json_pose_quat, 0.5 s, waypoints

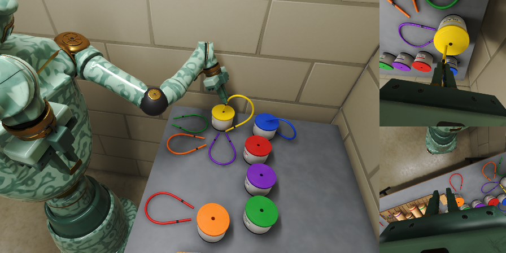R 344 -116 398, 0 9 -100, -10 99 9, 18. L 532 476 161, 51 -10 -85, 16 99 -2, 6. Camera 677 -288 805, -25 64 -73, 93 37 0
{"right": {"position": [0.344, -0.116, 0.398], "rotation": [0.001, -0.052, 0.998, 0.047], "gripper": 0.018}, "left": {"position": [0.532, 0.476, 0.161], "rotation": [0.268, 0.073, 0.960, -0.030], "gripper": 0.006}}

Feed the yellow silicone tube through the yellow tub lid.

{"right": {"rotation": [-0.001, -0.050, 0.998, 0.047]}, "left": {"position": [0.536, 0.486, 0.157], "gripper": 0.000}}
